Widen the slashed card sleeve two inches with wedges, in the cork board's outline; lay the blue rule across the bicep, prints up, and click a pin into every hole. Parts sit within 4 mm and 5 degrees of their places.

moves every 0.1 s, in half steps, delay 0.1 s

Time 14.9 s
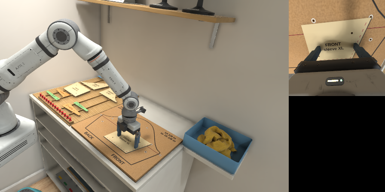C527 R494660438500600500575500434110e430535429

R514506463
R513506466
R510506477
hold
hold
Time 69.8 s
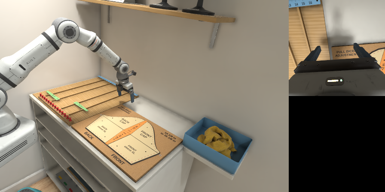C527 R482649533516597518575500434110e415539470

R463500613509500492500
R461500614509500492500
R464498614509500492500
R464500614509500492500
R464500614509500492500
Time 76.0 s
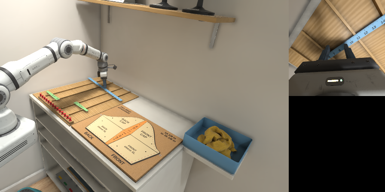C527 R437657588509599505513503401043e395569505

R501498494499540506500
R499498496499538506500
R500498497499538506500
R499498496501540504500
R499498496501540504500
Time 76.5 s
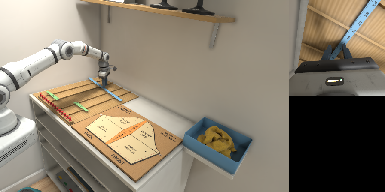C527 R437657587506600502479503402035e396571505

R499500496499540506500
R500500497499540506500
R502500496499540506500
R499502496500538503500
R500502497500532503500
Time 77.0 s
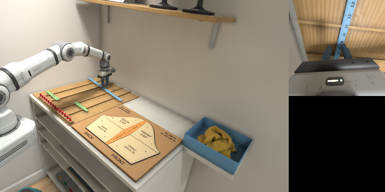C527 R437657586502600500446501416035e397572505

R499502498500524503500
R500500497500514503500
R499500498
hold
hold
hold
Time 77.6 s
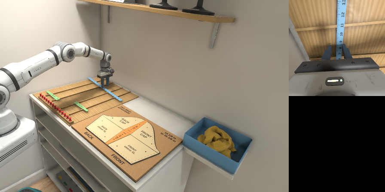C527 R437657586500600500435500424035e398574505

R493502498500508500500
R486506499502516499500
R484506500502518499500
R487506500500516500500
R493510498
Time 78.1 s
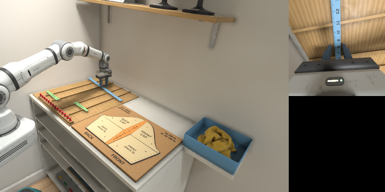C527 R435658585500600500428501431035e397571505

R496514498
R499510498
hold
hold
R500500500500500500473
hold
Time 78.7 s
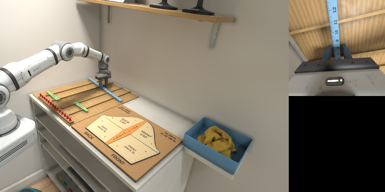C527 R434661585500600500426500433035e396572506

hold
hold
hold
hold
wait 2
R502468496
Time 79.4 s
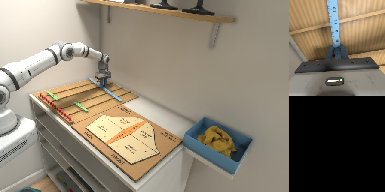C527 R434661585500600500426500433021e396572506

R507440487
R520432455500498500500
R532450422
R543472401500498500500
R547488393500498500500
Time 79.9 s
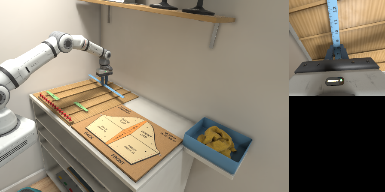C527 R439649575500600500426500432021e397559500

R547498393500496500500
R547500393
R547498393
R547498393497498500500
R547498393
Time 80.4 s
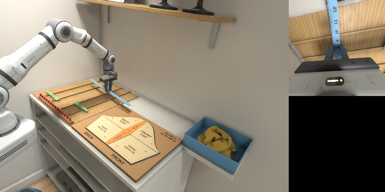C527 R451649548500600501428501431021e403542486

R547500393498496501500
R547500393
R548498394500498500500
R547498393499498498500
R547498393
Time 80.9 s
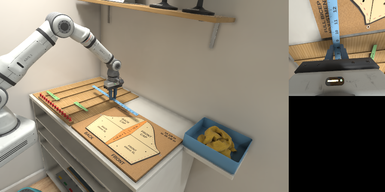C527 R463649522500600500430500429021e409534472

R547500393500498500500
R548500394500498500500
R548500394
R547498393499498498500
R547498393498496501500
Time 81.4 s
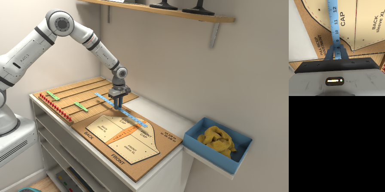C527 R475649495500600500431501428021e415530458

R547500393
R548502394500498500500
R546504395499498498500
R543512401
R537524413
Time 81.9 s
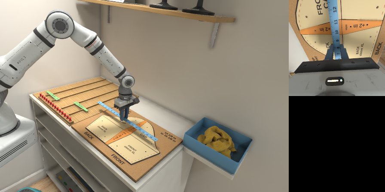C527 R487649468500600500433500426021e421529445

R526538440500498500500
R515542467
R504530489
hold
R500500500
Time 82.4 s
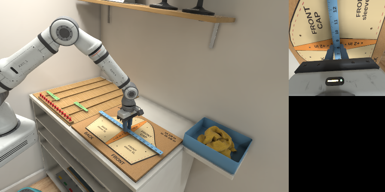C527 R492657457500600500434500425021e427534439

hold
hold
R500506500500498500500
R499514498
R499516498
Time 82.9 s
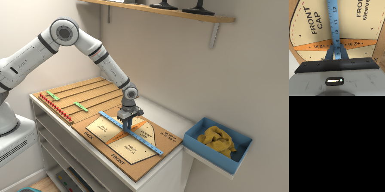C527 R491658457500600500434500425021e427534439

R500512500
R500506500
hold
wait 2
R500498500500500500510
R500500500500500500506
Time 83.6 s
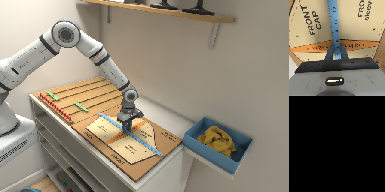C527 R491660457500600500434500425021e429535439

hold
R500500500
R500494500
R497472500500498500500
R488448502500492500497
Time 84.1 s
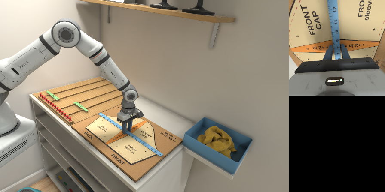C527 R491660457500600500434500425027e428535439

R457442507500486500500
R420456513500482500500
R397478516500482500500
R391492519500482500500
R391500519498482501500
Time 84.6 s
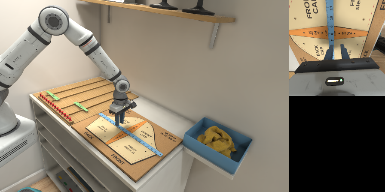C527 R478650459501600500443501418024e417524439

R390500520498480501500
R389500518501482502500
R390500517501482502500
R392500516501482502500
R391498519498482501500
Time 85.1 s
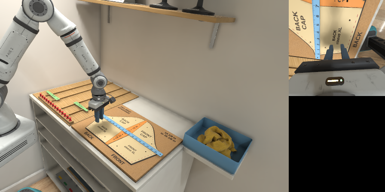C527 R451650464501600500457500410024e403514441

R391498519500482500500
R391500519500482500500
R391502519501482502500
R396504518500484503500
R416510514501484502500
